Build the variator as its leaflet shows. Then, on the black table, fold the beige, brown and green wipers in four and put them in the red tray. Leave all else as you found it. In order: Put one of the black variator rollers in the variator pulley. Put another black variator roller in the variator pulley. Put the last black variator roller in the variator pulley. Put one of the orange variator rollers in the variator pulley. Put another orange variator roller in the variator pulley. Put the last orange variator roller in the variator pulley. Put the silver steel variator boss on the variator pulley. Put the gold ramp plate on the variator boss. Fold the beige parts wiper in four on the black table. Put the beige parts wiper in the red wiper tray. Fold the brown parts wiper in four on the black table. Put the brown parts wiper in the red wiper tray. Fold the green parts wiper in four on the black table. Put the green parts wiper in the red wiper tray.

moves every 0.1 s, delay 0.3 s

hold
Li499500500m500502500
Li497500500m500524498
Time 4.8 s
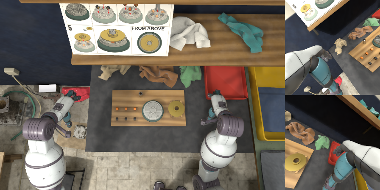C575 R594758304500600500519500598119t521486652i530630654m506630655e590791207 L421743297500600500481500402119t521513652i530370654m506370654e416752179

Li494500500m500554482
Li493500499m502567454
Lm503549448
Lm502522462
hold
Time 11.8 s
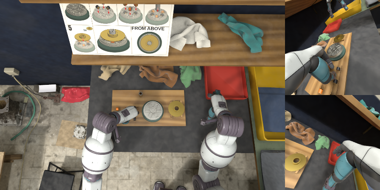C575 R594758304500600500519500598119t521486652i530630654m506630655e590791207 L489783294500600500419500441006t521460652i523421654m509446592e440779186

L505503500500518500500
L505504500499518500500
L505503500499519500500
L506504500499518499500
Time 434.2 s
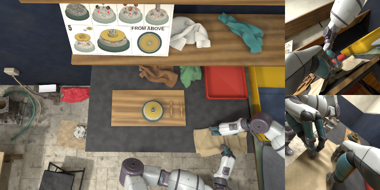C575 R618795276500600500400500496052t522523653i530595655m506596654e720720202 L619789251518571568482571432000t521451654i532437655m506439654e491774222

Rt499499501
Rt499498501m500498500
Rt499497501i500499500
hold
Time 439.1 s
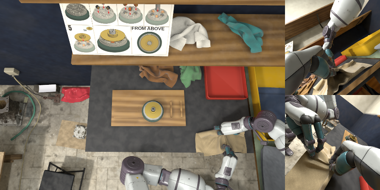C575 R618787276500600500400500496000t523552652i530570654m506566653e721716203 L619783252518571568482571432000t521451654i532437655m506439654e492773224

R501489501 L499493500
R500491501 L500494500e501496504
R499494500 L500496500
R500496500i499486495
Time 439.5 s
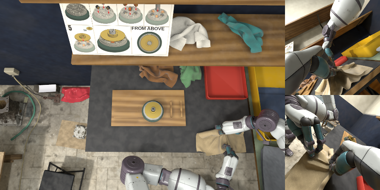C575 R619782277500600500400500496000t523552652i531570654m506566653e722714203 L619780252518571568482571432000t521451654i532437655m506439654e492773225

R500498500 L500500500
L500499500
Rm500497499
hold
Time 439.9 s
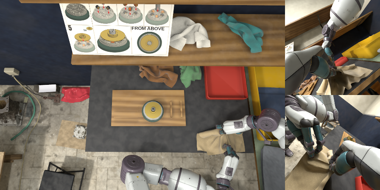C575 R619780277500600499400500496000t523552652i531569654m506566653e722713203 L618779252518571568482571432000t521451654i532437655m506439654e492772226

hold
R500503500t501517493m500497498 L500502500
R500507500 L500504500
R500511500 L500507499
R500513500i499486495 L500508499
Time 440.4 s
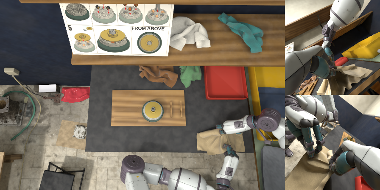C575 R618780277500600500400500496000t523552652i531569655m506566653e722713203 L618779252518571568482571432000t521451654i532437655m506439654e492772226

R500514500 L500509499
R500513500e499503500 L500509499
R500512500 L500508498
R500510500 L500508498
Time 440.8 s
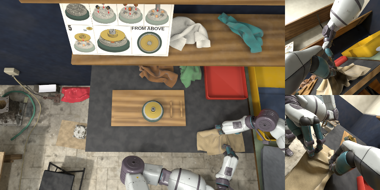C575 R618784277500600499400500496000t523552652i531569655m506566652e721715203 L619781252518571568482571432000t521451654i532437655m506439654e492772225

R500510499 L500508498
R500508500 L500508497e499500500
R500508499 L500507496
R500507499 L500507496
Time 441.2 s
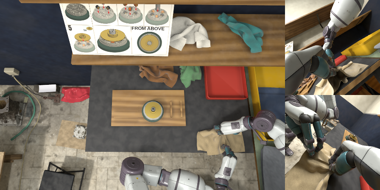C575 R618789277500600499400500496000t523552652i531569655m506566652e721717203 L619785251518571569482571432000t521451654i532437655m506439655e492773223

R500507497 L500508494
R500505496 L500507493
R500504495 L500507492
R501504494 L500506492
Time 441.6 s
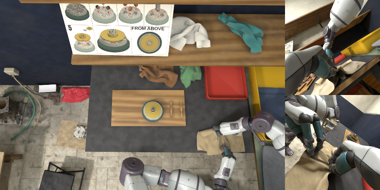C575 R618792276500600499400500496000t523552652i531569655m506566652e721718203 L618788250518571569482571432000t521451654i532437655m506439655e492774223

R501504495 L500505493
R501502496 L501503494
R500501498 L501502496
R500501499 L500501497
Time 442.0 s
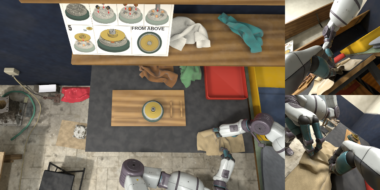C575 R618794274500600499400500496000t523552652i531569655m506566652e722719201 L618791247518571569482571432000t521450654i532437655m506439655e492776220

hold
R500500500
L500500498
hold
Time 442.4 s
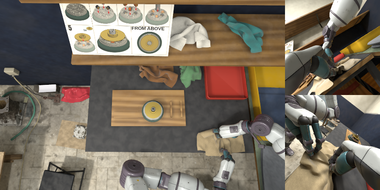C575 R618794273500600499400500496000t523552652i531569655m506566652e722719200 L619792247518570569482571432000t521450654i532437655m506439655e492776220

hold
L500500499
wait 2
Rt501514494i498488495m501498499 L500499500t502479492i497514494m500505497
Rt500506498i499493497m500500501 L501498502t501487495i497507497m500502498
R500499501t499495501i499501500m500506502 L501497503t500497499i498500499m500497500
Rt499493502i500503500 L501497503t501501499i498494500m500495500
R500498500t499491502i500504500m500507501 L501497503t501500500i499498499m501495500e501497505
Ri500504500m500503500 L501497503t501501500i499498499m501496500
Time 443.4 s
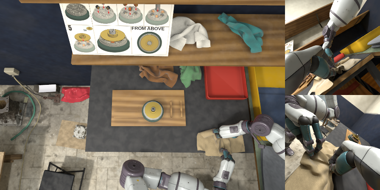C575 R618794273500600499400500496000t522551652i530569655m506566653e722719200 L619791247518571569482571432000t520450654i531436655m505438654e492776220

Rt500496500m500502500 L501497503t501502500m500497500
R500499500m500501500 L500497503t501503500i500498499
R500496500t500498499i500502500m500503500 L500498501499500500500t501504500i500497500m500497500
R500492500t500495500i500505500m500506500 L500500498t500506500i500494500m500494500
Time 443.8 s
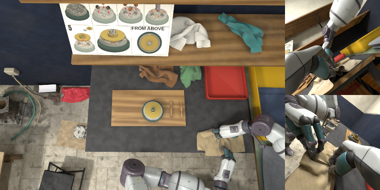C575 R618793273500600500400500496009t521544654i530573655m506573654e722719200 L619790248518571568482571432000t521451653i530432655m506433655e492776221

R500488500t500492500i500508500m500509500e502491501 L500501494497500501500t500508500i500492501m500491500
R501484500i500507500m500506500 L499501491496500501500m500493500
R502482500500501500500t500498500i500502500m500501500 L497500490495500502500t500502500i500499500m500499500
R503486499500502500500t500497500i500502500m500502500 L494500489493500502500t500503500i500498500m500498500
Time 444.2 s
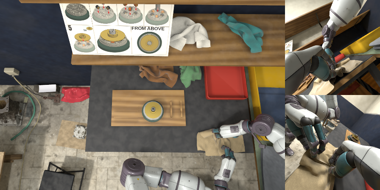C575 R618791273500600500400500496017t521539653i530577654m506577654e723718200 L619790248518571568482570431008t522456653i530428654m506428654e493776221

R505488499501506502500t500495500i500505500m500505500 L490498490492500502500t500505500i500495500m500495500
R508490498501512504500t500491500i500509500m500509500 L487498493492500502500t500509500i500491500m500491500e491496501
R512492495501517505500t500489500i500511500m500511500 L486498496495500502500t500511500i500489500m500489500
R515493492501518505500t501489500i500510500m500510500 L487499498497500501500t500511500i500489500m500489500
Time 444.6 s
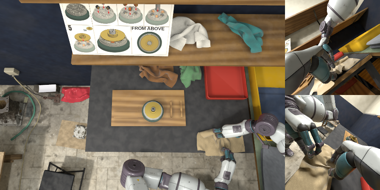C575 R619786273500600500400500497026t521535653i530581654m506581654e724715200 L618790244516576563480565426016t522460653i530424654m506424654e492776220

R519495490501518505500e523493466 L486502499498500501500t500512500i500489500m500489500
R521495489501518505500e522491464 L486503500498500500500t500512500i500489500m500489500
R521496489502518505500t500499500 L485504501t500508500
R520496488502518505500 L484505502499500501500
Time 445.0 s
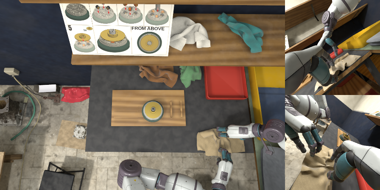C575 R623782271494600502402494517049t521524653i530593655m506593654e731714191 L613790242515581556479558422039t521472653i530412655m506412654e488775220

R519499488502518505500 L484508501498500501500
R517498489502518504500 L484507502e482493498
R515500488503518504500 L485507502e484492499
R512501488505518504500 L487506503499500500500
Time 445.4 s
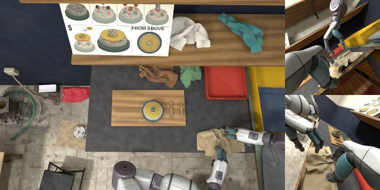C575 R631780267488599506410487541056t522520653i530596655m506596654e739711176 L607791242515583555479556420061t521483653i530401655m506401654e481772218

R511503487506517504500 L492505502
R510505487506517504500 L495503501
R510506486507517504500
R509507486507517504500
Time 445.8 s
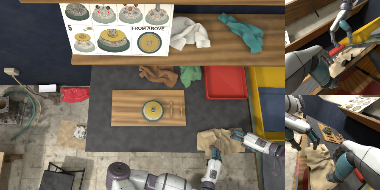C575 R638780262485598515426479564056t522520653i530596655m506596654e746710159 L600794243514584553478555419061t521483653i530401655m506401654e473769217

R508509485507517504500e501516468
R507510486507518504500e500514473
R506512485507518504500e499516474
R506513485507517504500
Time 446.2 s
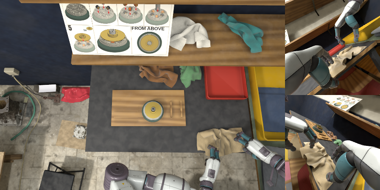C575 R642782257484595527444469577056t522520653i530596655m506596654e747716145 L599795243514584553478555419061t521483653i530401655m506401654e472769217

R505515485507517503500
R504515485507518503500
R503514486506516503500
R502512489505513502500
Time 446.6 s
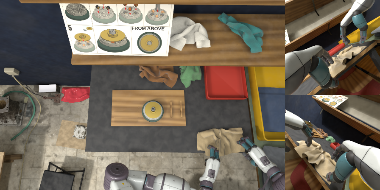C575 R644786252486592537463460584056t522520653i530596655m506596654e747720137 L599795243514584553478554419061t521483653i530401655m506401654e472769217

R502508494504508501500
R501506496502505501500
hold
hold
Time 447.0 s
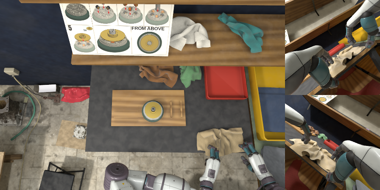C575 R646791247491588547484452586056t522520653i530596655m506596654e744729130 L599795243514584553478555419061t521483653i530401655m506401654e472769217

hold
R499503501 L501503501
R499506501 L501505503
R499509502 L502508505
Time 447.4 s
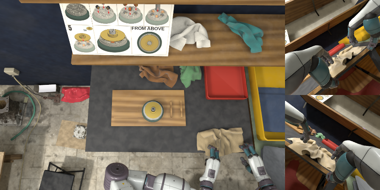C575 R646792246492587549488450586056t522520653i530596655m506596654e744731129 L599795243514584553479555419061t521483653i530401655m506401654e472769217

R500510502 L503508506
R500510502 L503506507
R500509502 L502503508
R500508501 L502501510
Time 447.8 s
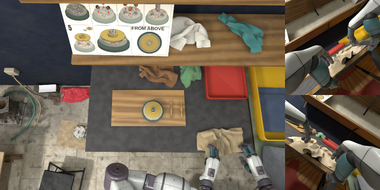C575 R645795247492587549488450586056t522520653i530596655m506596654e743732129 L600797244514584553479555419061t521483653i530401655m506401654e473769216

R500507501 L501500510e501495506
R500506500 L501499509
R500504500 L500499507
R500503500 L500498504
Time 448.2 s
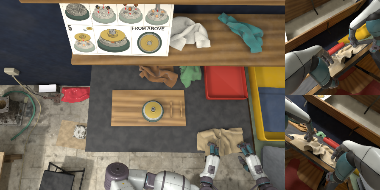C575 R646798247492587549488450586056t522520653i530596655m506596654e742735130 L601798248514584553479555419061t521483653i530401655m506401654e473769217

R500502500 L500495502
L500493501
L500492501
R500500499 L500493501
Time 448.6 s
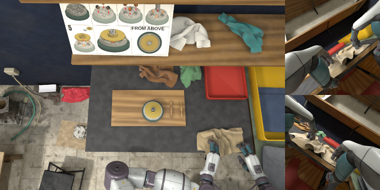C575 R646800248492587549488450586056t522520653i530596655m506596654e742736129 L601798250514584553478555419061t521483653i530401655m506401654e473768219

R500500497 L500493500
R500500495 L500493500
R500500494 L500493500
R500500494 L500493500
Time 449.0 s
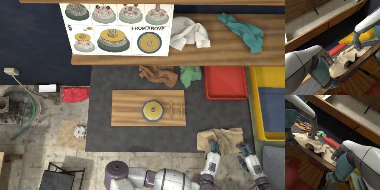C575 R646800247492587549488450586056t522520653i530596655m506597654e742736129 L601795251514584553479555419061t521483653i530401655m506401654e473767219

R500500494 L500493500e503497505
R500501494 L501494501e503497505
R500501493 L500496501
R500500493 L500498500
